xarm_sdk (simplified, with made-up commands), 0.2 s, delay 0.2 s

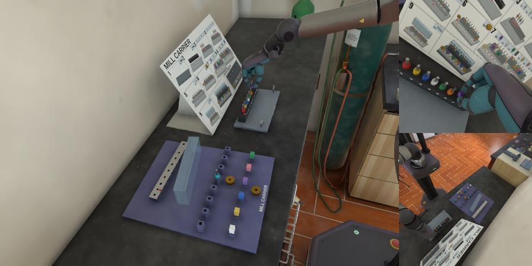R 591 -269 75, 1 2 -100, 100 4 1, 2, tips 16 34 124, 16 58 126, 7 44 65, -10 42 58, -21 41 53. Base. Camera 339 593 673, 38 -63 -68, -90 -41 -13
arm.set_servo_cartesian([591.2, -268.6, 75.2, 179.3, -0.9, 92.3])
arm.set_gripper_position(17)
arm.move_thumb(16.2, 34.1, 124.4)
arm.move_index(16.2, 57.9, 125.8)
arm.move_middle(6.9, 44.1, 65.4)
arm.move_ring(-10.1, 42.2, 58.0)
arm.move_little(-21.4, 41.4, 52.6)
base.move(0.0, 0.0, 0.0)

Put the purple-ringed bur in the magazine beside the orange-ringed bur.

arm.set_servo_cartesian([590.7, -268.5, 63.1, 179.2, -0.9, 92.3])
arm.set_gripper_position(0)
arm.move_thumb(16.4, 39.3, 123.1)
arm.move_index(17.0, 52.4, 124.2)
arm.move_middle(6.4, 44.5, 64.9)
arm.move_ring(-10.2, 42.3, 58.0)
arm.move_little(-21.0, 41.4, 52.7)
base.move(-0.2, -0.1, 0.0)
